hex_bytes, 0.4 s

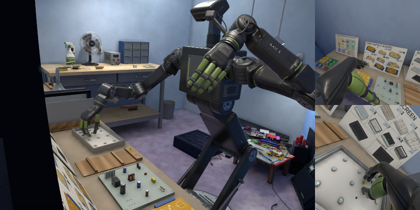R -304 481 1083, 0 100 1, -72 0 -70, 22, tips 15 27 125, 23 63 126, 6 64 126, -10 41 66, -22 40 59. L 114 126 684, -53 84 15, 25 -1 97, 96, tips 15 12 123, 21 -106 124, 4 -106 125, -13 -107 122, -28 -104 102. Base. Camera 513, 1 29 96, 100 -5 0

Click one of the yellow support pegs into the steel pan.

806808783800800800D0980381B7FF8008008008007F48028008008008097F4815800800800800800800000800800800800800800800800800800800800800800800800800800
